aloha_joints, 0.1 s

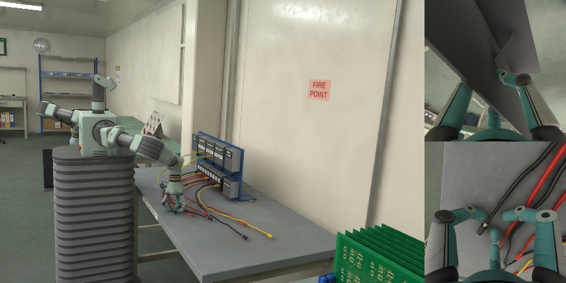R joints 97 73 -125 126 95 -86 82, 339 -394 -1, 0 -12 -99, 100 0 0, 32, tips 0 -25 132, 20 11 130, -22 12 133. L joints 78 147 -107 111 -122 67 -136, -65 678 51, -2 25 -97, 3 -97 -25, 0, tips 0 7 146, 5 -6 146, -4 -6 145. Torso joints 377. Base. Camera -171 -1944 650, 40 90 -18, 92 -39 6
[1.369, 2.557, -1.871, 1.946, -2.137, 1.173, -2.370, 0.00, 0.000, 0.007, 0.146, 0.005, -0.006, 0.146, -0.004, -0.006, 0.145, 1.701, 1.277, -2.176, 2.201, 1.664, -1.497, 1.429, 0.23, 0.000, -0.025, 0.132, 0.020, 0.011, 0.130, -0.022, 0.012, 0.133, 0.377, 0.000, 0.000, 0.000]

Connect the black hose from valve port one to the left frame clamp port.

[1.361, 2.564, -1.860, 1.959, -2.139, 1.177, -2.365, 0.40, 0.000, -0.031, 0.114, -0.035, 0.020, 0.097, 0.034, 0.020, 0.099, 1.686, 1.278, -2.179, 2.191, 1.649, -1.483, 1.421, 0.20, 0.000, -0.020, 0.132, 0.018, 0.010, 0.132, -0.018, 0.010, 0.133, 0.377, 0.000, 0.000, 0.000]
